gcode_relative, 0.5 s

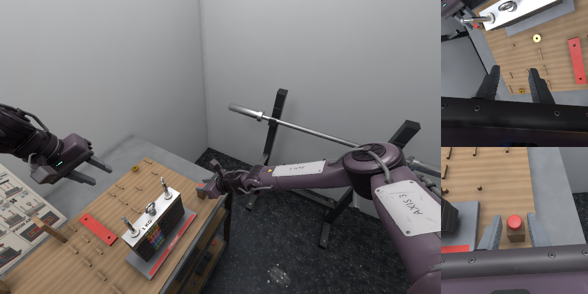R 593 37 101, 43 64 -64, 83 -56 -1, 37. L 470 292 356, 21 -32 -92, -43 82 -39, 42. Base. Camera 138 -4 760, 71 -5 -70, -7 -100 0

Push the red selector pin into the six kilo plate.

T1 G91 G1 X-0.1 Y0.4 Z-7.8 A0.0 B-0.4 C0.0 S0.0
